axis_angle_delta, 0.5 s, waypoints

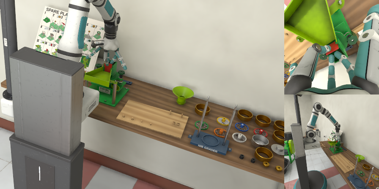R 509 3 203, 2 -1 -100, 100 -1 2, 17, tips 0 -16 147, 111 -36 131, 10 13 146, -10 14 147, -112 -37 129. Base. Camera -1106 -655 1119, 82 22 -53, 34 -93 13

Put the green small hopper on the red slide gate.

position: 2.9 -8.6 2.3; rotation: 0.03 -0.93 -0.37 0.1; gripper: 1.8; thumb: 0.0 0.0 0.0; index: 0.1 0.0 -0.1; middle: 0.0 0.1 0.0; ring: 0.0 0.0 0.0; little: 0.0 0.0 0.0
base: 0.0 0.0 0.0
